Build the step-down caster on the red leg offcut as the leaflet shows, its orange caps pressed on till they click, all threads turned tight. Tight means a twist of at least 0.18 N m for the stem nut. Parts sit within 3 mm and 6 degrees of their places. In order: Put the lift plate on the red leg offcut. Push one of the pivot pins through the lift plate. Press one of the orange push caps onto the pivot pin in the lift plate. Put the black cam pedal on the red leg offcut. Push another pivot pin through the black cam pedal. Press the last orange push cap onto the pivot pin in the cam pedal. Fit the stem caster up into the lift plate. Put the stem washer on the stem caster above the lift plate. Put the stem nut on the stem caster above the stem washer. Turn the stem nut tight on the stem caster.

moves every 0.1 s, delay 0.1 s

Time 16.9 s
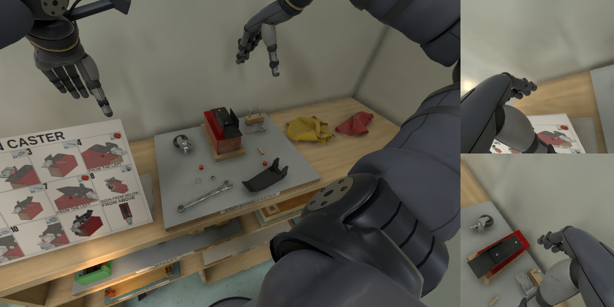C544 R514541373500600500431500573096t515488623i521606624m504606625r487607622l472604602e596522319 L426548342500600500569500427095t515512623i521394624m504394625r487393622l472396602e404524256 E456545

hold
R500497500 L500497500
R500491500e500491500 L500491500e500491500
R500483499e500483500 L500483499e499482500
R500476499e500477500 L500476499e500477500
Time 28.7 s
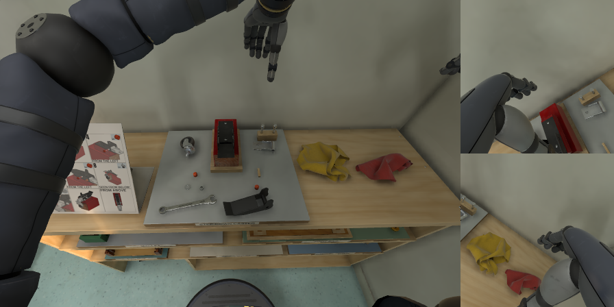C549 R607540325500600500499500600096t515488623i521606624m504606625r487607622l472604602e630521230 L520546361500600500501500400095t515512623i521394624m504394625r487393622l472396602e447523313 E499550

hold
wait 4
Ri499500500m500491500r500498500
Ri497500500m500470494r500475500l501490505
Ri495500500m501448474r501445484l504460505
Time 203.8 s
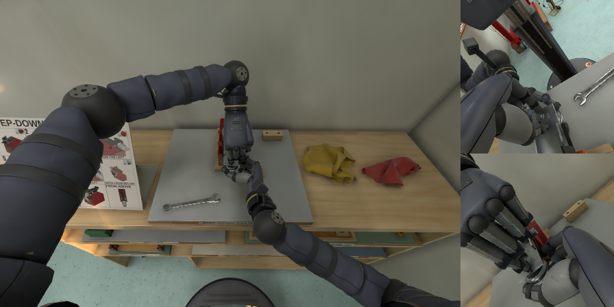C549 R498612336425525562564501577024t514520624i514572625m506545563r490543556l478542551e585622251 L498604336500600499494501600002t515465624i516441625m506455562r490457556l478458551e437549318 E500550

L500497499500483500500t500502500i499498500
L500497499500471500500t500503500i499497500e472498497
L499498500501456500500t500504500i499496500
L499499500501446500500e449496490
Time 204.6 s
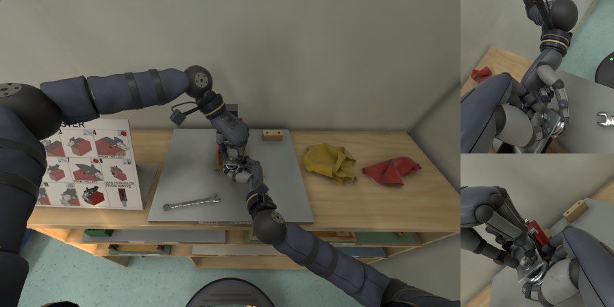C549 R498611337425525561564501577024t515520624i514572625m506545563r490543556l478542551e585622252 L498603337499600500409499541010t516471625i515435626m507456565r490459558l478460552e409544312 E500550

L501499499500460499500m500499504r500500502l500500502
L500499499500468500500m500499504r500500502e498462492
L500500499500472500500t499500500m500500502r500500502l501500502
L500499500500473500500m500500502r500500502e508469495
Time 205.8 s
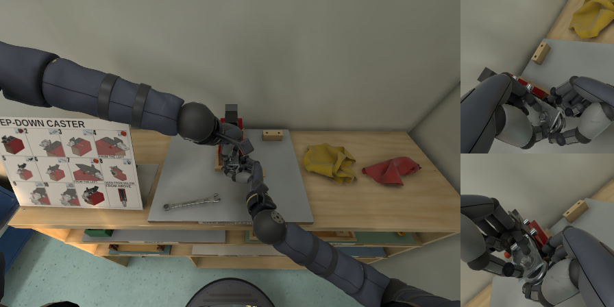C549 R498611336425525561564501577024t515520624i514572625m506545563r490543556l478542551e585622252 L498603337500600499453499412010t515471625i515435626m507456574r490460566l478461559e411523309 E500550

L501499500501442501500e553500513
L500501499500441501500
L500501499499441501500e550509508
L500502498499441500500
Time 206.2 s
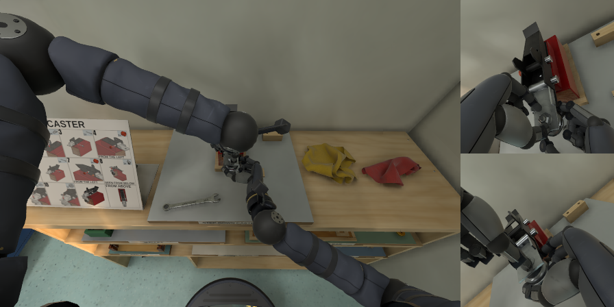C549 R498611337425525561564501577024t515520624i514572625m506545563r490543556l478542551e585622251 L497603337500600500535500406010t515471625i515435626m507456574r490460566l478461559e431524314 E500550

L500503498500445501500
L500503498499465501500e522511502
hold
L499500499500498500500
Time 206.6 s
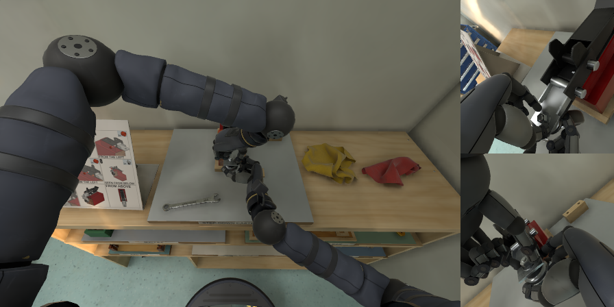C549 R498612336425525561564501577024t514520624i514572625m506545563r490543556l478542551e585622251 L498604337500600500589500454010t515471625i515435626m507456574r490460566l478461559e446529316 E500550

hold
hold
hold
hold
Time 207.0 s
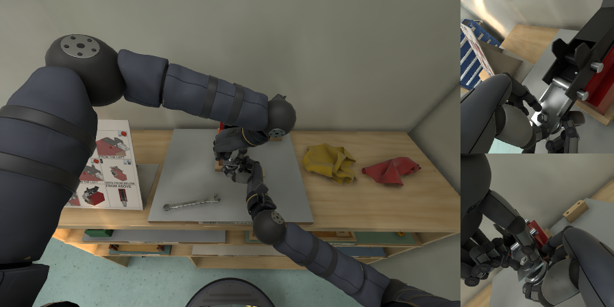C549 R498612337425525561564501577024t514520624i514572625m506545563r490543556l478542551e585622251 L498604337500600500590500456010t515471625i515435626m507456574r490460566l478461559e447529316 E500550

Lt501494500i501506500
hold
Lt500495500i501507500
Lt500501500i501506500
Lt500496499i500504499
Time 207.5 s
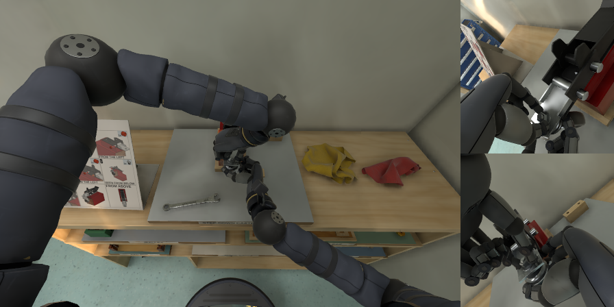C549 R498612337425525561564501577024t514520624i514572625m506545563r490543556l478542551e585622251 L498604337500600500590500456004t515468625i516440626m507456574r490460566l478461559e446529316 E500550

L500501500t501490497i501509497m500500498r500500498l501500499
Lt501483495i502512495m500500497r500500497l501500497
Li502514495m500500497r500500497
L501501500500513500500t501484495i502515495m500500497r500500497l501500497
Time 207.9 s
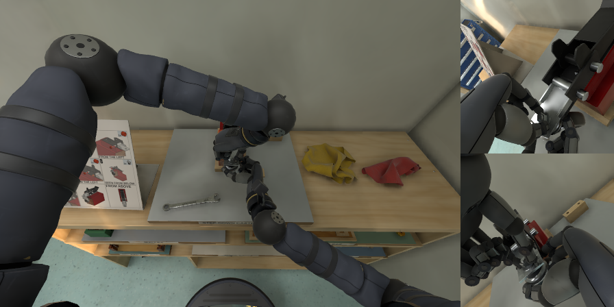C549 R498612337425525561564501577024t514520624i514572625m506545563r490543556l478542551e585622251 L498604337500600500590500456002t515467624i516442626m507456572r490460564l479460558e446529316 E500550

L501501500500535499500m500500497r500500497
L501501500500551499500t502484495i503515494m500500497l500500498e468487497
L500501500500556499500m500500497r500500497l500500498
L501501500500557500500e457489493
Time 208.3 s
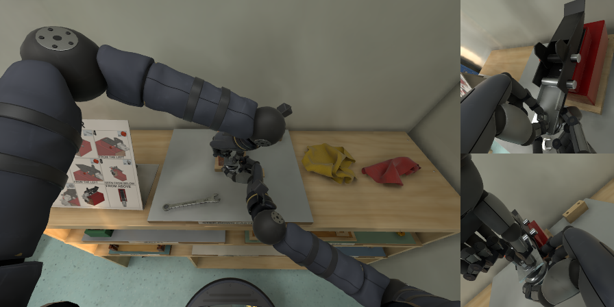C549 R498612337425525561564501577023t514520624i514572625m506545563r490543556l478542551e585622252 L498604337500600500562500422002t515466624i516442626m507456568r490460561l479460555e439526316 E500550

L501501499500556500500t502484495i502514495m500500497r500499497l500499498
L501501499500556500500e451496488
L500501499500557499500m500500497l500499498
L500501499500552499500e462501487
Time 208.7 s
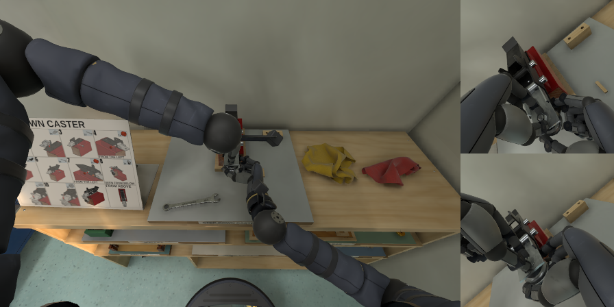C549 R498611337425525561564501577023t514520624i514572625m506545563r490543556l478542551e585622252 L498604337500600500484500401002t515467625i516443626m507456565r490459557l479460552e420522312 E500550

L500501499500543499500m500499498r500499499l500499499
L501501499500536500500e491486491
L501501499499533500500
L500501499499529500500r499498499
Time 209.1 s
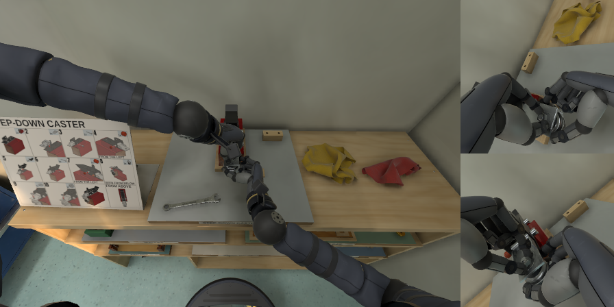C549 R498612336425525561564501577023t514520624i514572625m506545563r490543556l478542551e585622251 L498604337500600500426500433002t516466625i516442626m507455563r490458556l478458551e409520307 E500550

L500501500500526499500e493511501
L501501500500525499500e485532505
L500501500500525500500e484546507
L500501500500528501500
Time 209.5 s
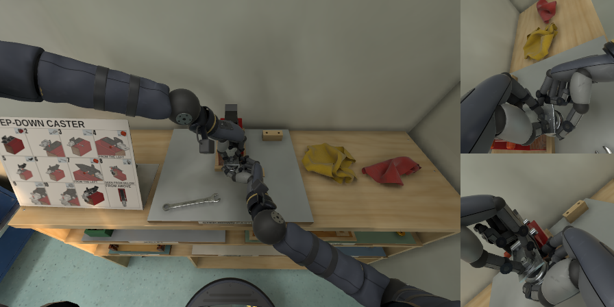C549 R498611337425525562564501577023t514520624i514572625m506545563r490543556l478542551e585622252 L498604337500600501405500468002t516466625i516442626m507455563r490457556l478458551e406523307 E500550

L500501499499534500500
L500501499499537500500
L500501499499543500500
L500501499500551501500e535522516
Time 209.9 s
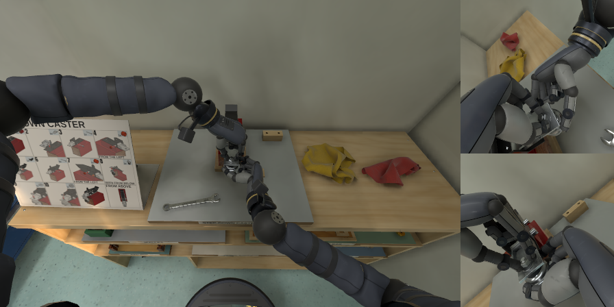C549 R498612337425525561564501577023t514520624i514572625m506545563r490543556l478542551e585622251 L498604337500600501401500515002t516466625i516442626m507455563r490457556l478458551e404541310 E500550

L501501499500556500500
L501501499499557501500e551509515
L500501499499557501500
L500501499500556501500e553499508
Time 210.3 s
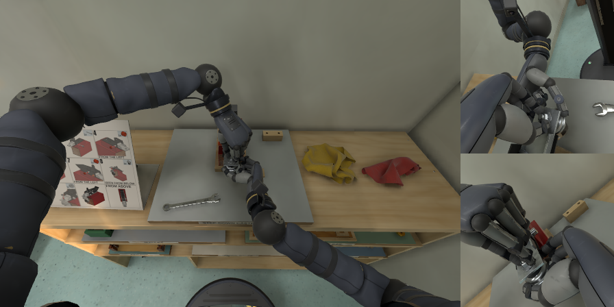C549 R498612337425525562564501577023t514520624i514572625m506545563r490543556l478542551e585622251 L498604337501600501433500574002t517466625i516442626m507455563r490457556l478458551e421548316 E500550

L500500499500540501500t499485495
L500500499500518502500
hold
hold
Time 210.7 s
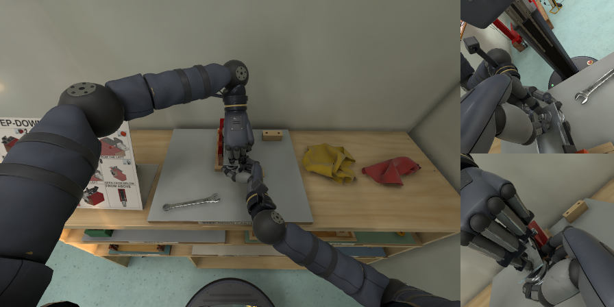C549 R498612337425525562564501577023t514520624i514572625m506545563r490543556l478542551e585622251 L498604336501600500494500600002t517466625i516442626m507455563r490457556l478458551e436548318 E500550

hold
L500500500500500500500
L500500500500499500500t499492498i501508498
L499500499500497500500t501500500i500501500
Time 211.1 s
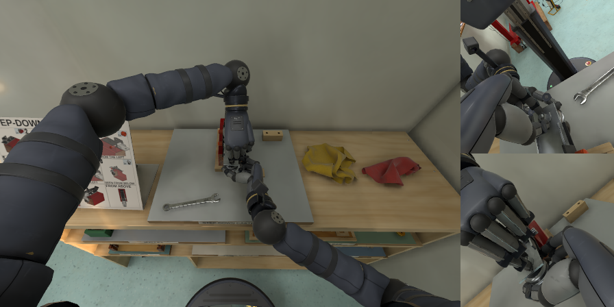C549 R498612337425525562564501577023t514520624i514572625m506545563r490543556l478542551e585622251 L498604336500600500494500600002t516466625i516442626m507455563r490457556l478458551e437548318 E500550

L499499499500491500500t500502500i500499500
L500498500500481500500t500502500i500497500
L500497500500467500500t500503499i500496499e470499498
L500498500501453500500t500504499i499494499m500500502r500501502l500501501
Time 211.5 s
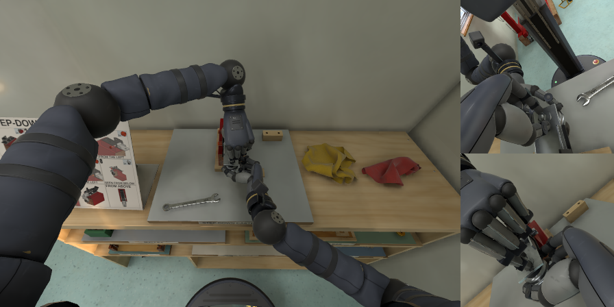C549 R498612336425525561564501577023t514520624i514572625m506545563r490543556l478542551e585622251 L498603336500600500479500598005t516468625i516440626m507455563r490457556l478458551e433548318 E500550

L499499500501445500500t499503500i499496500m500503504r501504503l501503503e446494487
L499499499500442499500t499501500m499501505r500501505l500501504
L500499499500444499500m499501508r500501503l501501503e454485483
L501499499500449499500r500499505l500499504e465477484
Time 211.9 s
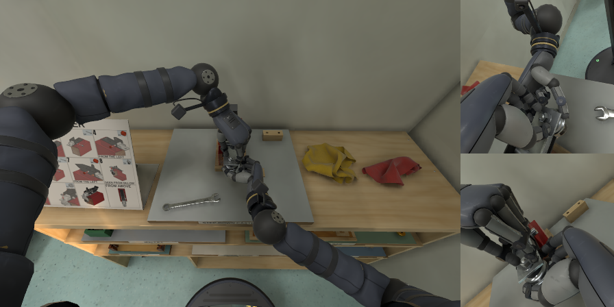C549 R498611336425525561564501577023t514520624i514572625m506545563r490543556l478542551e585622251 L498603337499600500417499556011t516472624i515434626m507457566r490460559l478461554e413546314 E500550

L501499499500454499500m500500505l501501504e478464486
L500499499500462499500r500499503l501501504
L500498500500470499500m500500502r500500502l500500502e500462492
L500499500500473500500l500500501
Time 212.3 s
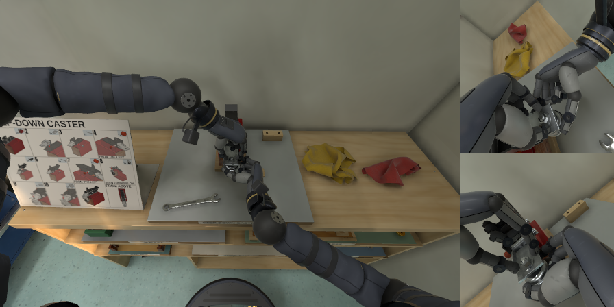C549 R498611337425525561564501577023t514520624i514572625m506545563r490543556l478542551e585622251 L498603337500600500400500491010t516471624i515434626m506457573r490459564l479461559e403533308 E500550

L500500499500474500500r500501501e510468495
L501500498500473500500r500501501e505488498
L500500499500472500500e498509502
L500500501500470500500e496524506
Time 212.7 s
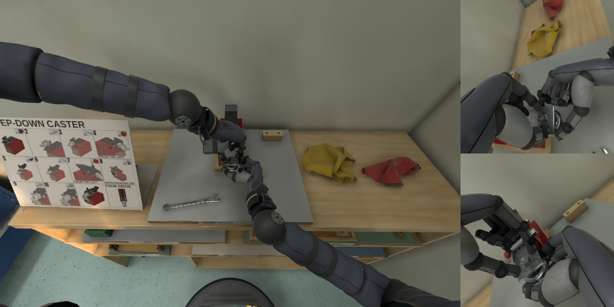C549 R498612337425525561564501577023t514520624i514572625m506545563r490543556l478542551e585622252 L498603336500600500412500453010t515471624i515435626m506457574r490459566l478461560e406521306 E500550

L500499502500469499500e498533508
L500499501501464500500e507527510
L500500500500455500500
L501500500500448500500e538503516
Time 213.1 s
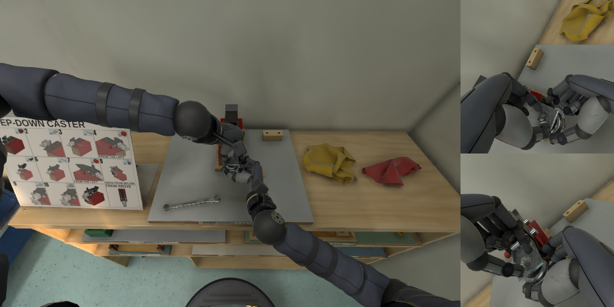C549 R498611336425525561564501577023t514520624i514572625m506545563r490543556l478542551e585622251 L498603337500600500443500418010t515471624i515435626m506457574r490460566l478461560e406532309 E500550

L501500500500444500500
L501500500500442501500e555500514
L500501499500441501500e557498510
L500500499500441501500
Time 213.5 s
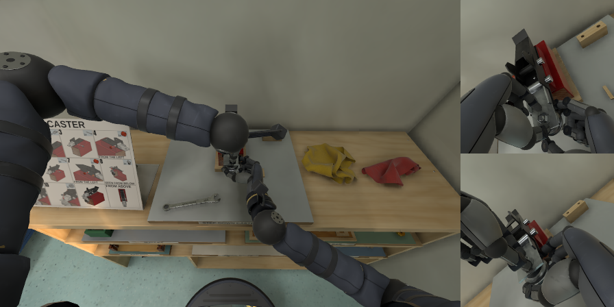C549 R498612336425525561564501577023t514520624i514572625m506545563r490543556l478542551e585622251 L498603337501600500521499402010t515471624i515435626m506457574r490460566l478461560e424534316 E500550

L500502498499441501500e548500503
L500504498499450501500e541487498
L500501499500473501500e523487497
Li500500499
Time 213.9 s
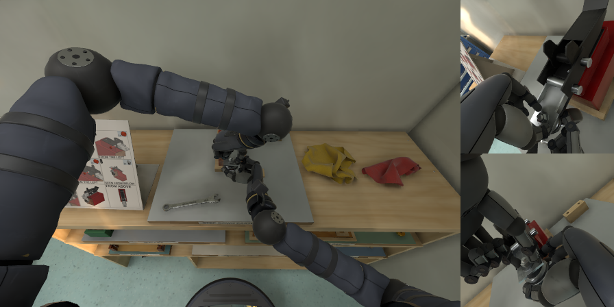C549 R498612336425525561564501577023t514520624i514572625m506545563r490543556l478542551e585622251 L498604337500600500586500449010t515471624i515435626m506457574r490460566l478461560e444533317 E500550

hold
hold
Li500499500
L501500500t500495499i501504499m500500499r500500499l500500499
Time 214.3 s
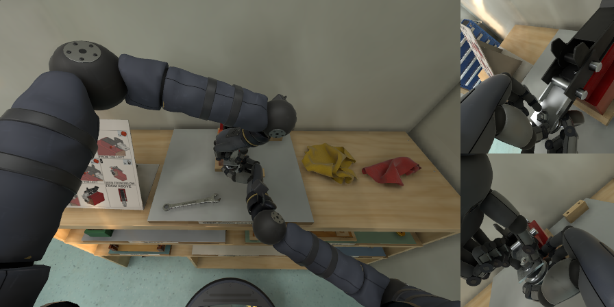C549 R498612336425525561564501577023t514520624i514572625m506545563r490543556l478542551e585622251 L498604337500600500589500455010t515471624i515436625m506457574r490460566l478461560e446531317 E500550

Lt500490498i501509498m500500497r500500497l501500497
Lt501487497i502512497
Lt501490497m500500497r500500497l501499497
Lt501490497i501510497m500500497r500500497l501499497
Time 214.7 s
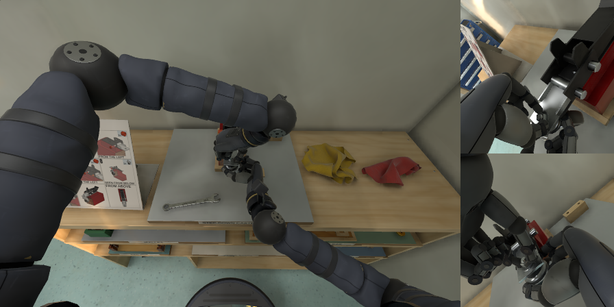C549 R498612336425525561564501577023t514520624i514572625m506545563r490543556l478542551e585622251 L498604337500600500589500455002t515466623i516440624m506457572r490460563l479461557e446531317 E500550

L500500500500509500500m500500497r500500497
L500500501500531500500m500500497r500500497l500500498
L499500500500550499500t501489497i502510497m500500497r500500497l500500498e468486497
L499500500500558499500
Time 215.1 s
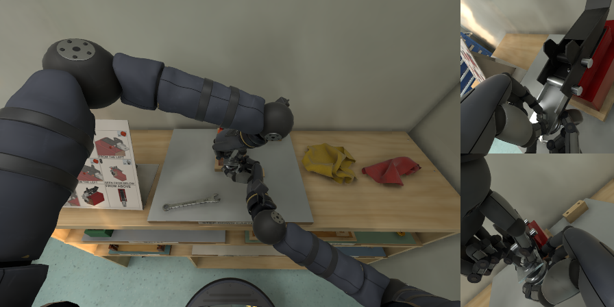C549 R498612336425525561564501577023t515520624i514572625m506545563r490543556l478542551e585622251 L498604337500600500578500438001t516465623i516441624m506457568r490460560l479460554e442530316 E500550

L499500500500559500500m500500497r500499498l500499498e454487492
L500500500500559500500
L500500499500559500500e448497487
L500500499500557500500m500499498r499499499l500499499
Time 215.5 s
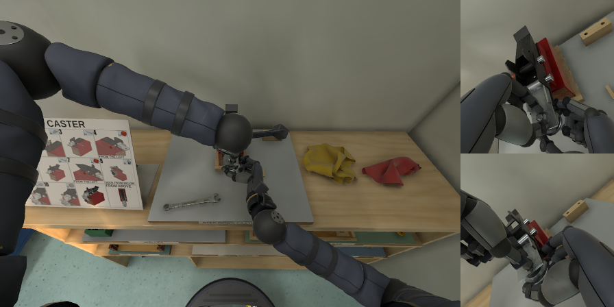C549 R498611337425525561564501577023t515520624i514572626m506545563r490543556l478542551e585622252 L498604337500600499502499400001t516466624i516441624m507457565r491459557l479459552e423525314 E500550

L500500500501552499500e463499486
L500500500500541499500
L501500500500532499500m500499499r500498499e491488492
L501500500500528499500
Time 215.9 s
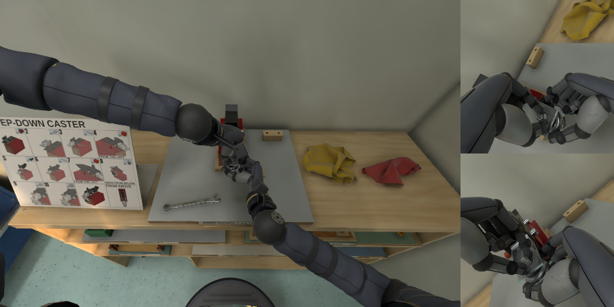C549 R498612337425525562564501577023t514520624i514572626m506545563r490543556l478542551e586622251 L498604337500600500433500426002t516465624i516441624m507456563r490458556l478458551e408524308 E500550

L501500500500527500500
L501500501500526500500e495510501
L500500501500526500500e487528503
L500500500500526500500
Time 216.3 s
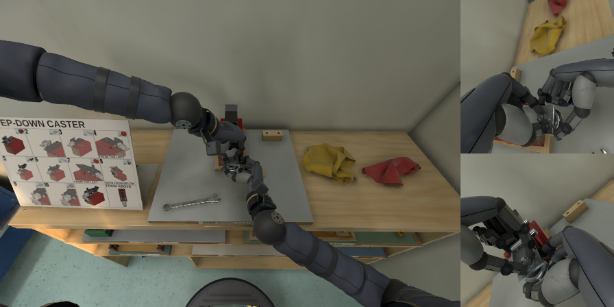C549 R498612337425525562564501577023t514520624i514572626m506545563r490543556l478542551e585622251 L498604337500600500409500458002t517466624i516441624m507455562r490457556l478458551e406522307 E500550

L500500500500526499500
L501500499500528499500
L501500499500536500500
L501500499500543501500e518530512
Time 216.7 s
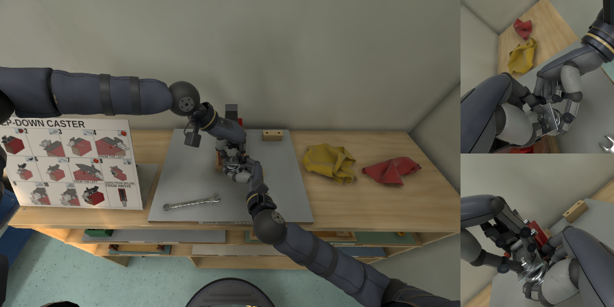C549 R498611337425525562564501577023t514520624i514572626m506545563r490543556l478542551e585622252 L498604337501600500400501496002t517466624i516441624m507455562r490457556l478458551e403536309 E500550

L500500499500549500500t498489496
L500500499500555500500e542517516
L501501499500559501500
L501500499500561501500e558504514
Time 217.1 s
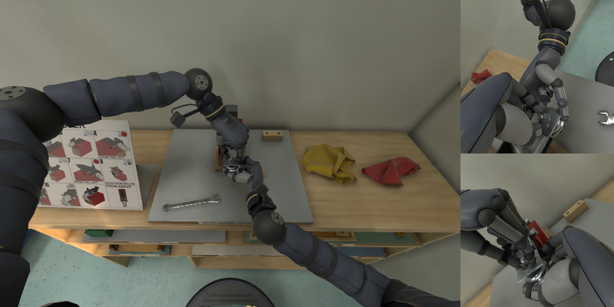C549 R498612337425525562564501577023t514520624i514572626m506545563r490543556l478542551e585622251 L498604337501600500421500562002t517466624i516441624m507455562r490457556l478458551e414547314 E500550

L500500499500561501500
L500500499500560501500e555496505
L500500499500547501500
L500500499500524502500
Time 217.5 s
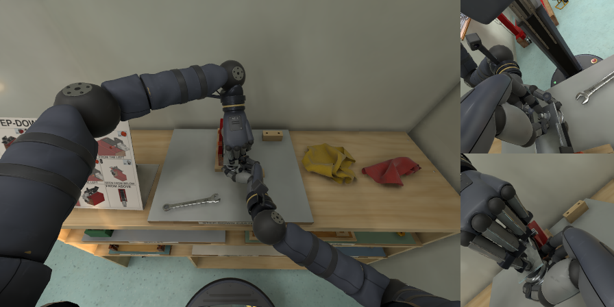C549 R498612337425525562564501577023t514520624i515572626m506545563r490543556l478542551e585622251 L498604337502600500498500600002t517465623i516441624m507455562r490457556l478458551e437547318 E500550

hold
hold
hold
Lt497492497i501509497
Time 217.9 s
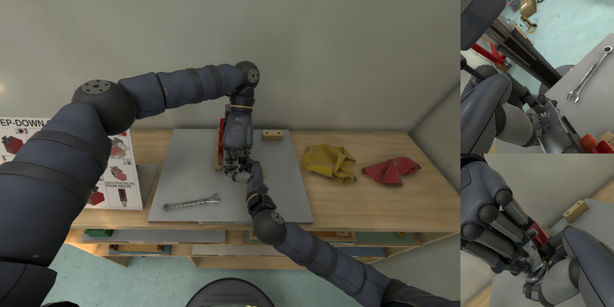C549 R498611337425525562564501577023t514520624i515572626m506545563r490543556l478542551e585622251 L498604337501600500519500598002t517465623i516440625m507455562r490457556l478458551e442547318 E500550

Lt499497499i501504499
Lt500501500i500499500
Lt500502500i500498500
Lt500502500i500498500
hold
L500498500i500499500
L500490500i500499500
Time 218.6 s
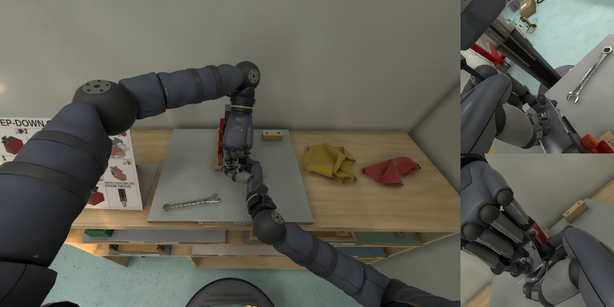C549 R498611336425525562564501577023t514520624i515572626m506545563r490543556l478542551e585622251 L498604337500600500519500598006t518468624i516438625m507455562r490457556l478458551e443547318 E500550

L500481499
L499478499t499502500i500499500m500501504r500502504l500501503
L499479499t498503501i499498501m500502507r500501503
L500486500m500501508r500502507l501502506
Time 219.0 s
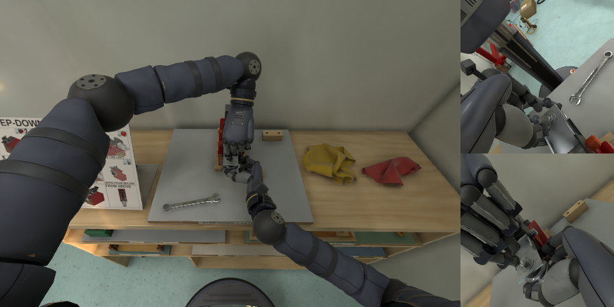C549 R498611336425525562564501577023t514520624i515572626m506545563r490543556l478542551e585622251 L498599337500600500519500598007t517468624i516437625m507455562r490457556l478458551e442544318 E500550

Li499498500r500501504
Lt499501500m500500505r500500504l500500503
Lm500500502r500500502l500500502
Lm500500502r500500502l500500502
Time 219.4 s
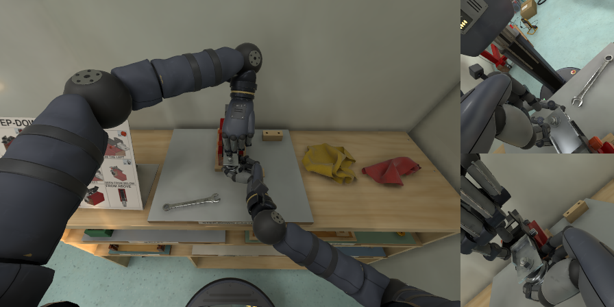C549 R498611336425525561564501577023t514520624i515572626m506545563r490543556l478542551e585622251 L498594337500600500519500598011t516472624i515434625m507457572r490459563l479461557e442542318 E500550

Lm500500502
Lt500501500i500499501r500500501
Lt499508501i499490502
Lt499522502i499476502
Lt500533500i500467499r500501501
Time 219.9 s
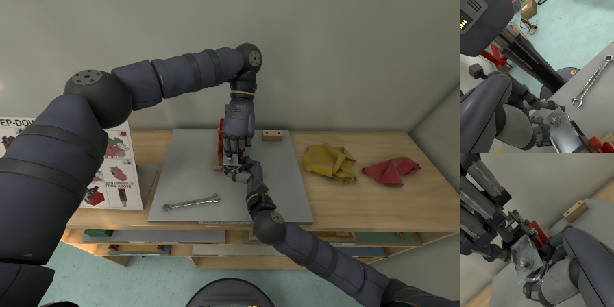C549 R498611336425525561564501577023t514520624i515572626m506545563r490543556l478542551e585622251 L498594337500600500519500598015t515474625i515431626m507457574r490459565l478461559e442542318 E500550

Lt501531497i501473496
hold
hold
hold
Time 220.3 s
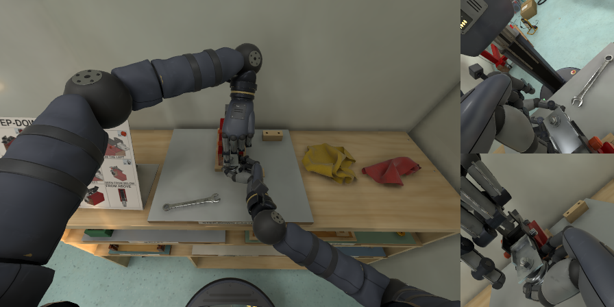C549 R498611336425525561564501577023t514520624i515572626m506545563r490543556l478542551e585622251 L498594337500600500519500598067t515509624i515396624m507457575r490460566l478461559e442542318 E500550

Li500499500
hold
L500500499500498500500t500489502i500512502
L500499499498489500500t500484501i500512502
